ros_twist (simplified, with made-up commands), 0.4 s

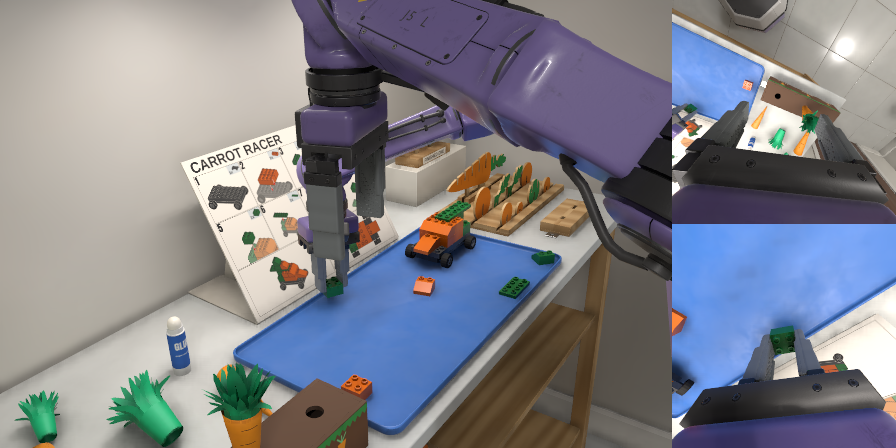R 644 -56 46, 0 0 -100, 65 76 0, 31. L 445 301 329, 0 0 -100, 0 100 0, 94. Camera 217 820 574, 39 -83 -40, -91 -41 -5

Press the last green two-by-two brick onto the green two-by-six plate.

right_twist: {linear: {x: -0.074, y: -0.155, z: 0.077}, angular: {x: 0.00, y: 0.01, z: 0.23}}
right_gripper: {position: 0.001}
left_twist: {linear: {x: 0.000, y: 0.000, z: 0.000}, angular: {x: 0.00, y: 0.00, z: 0.00}}
left_gripper: {position: 0.094}
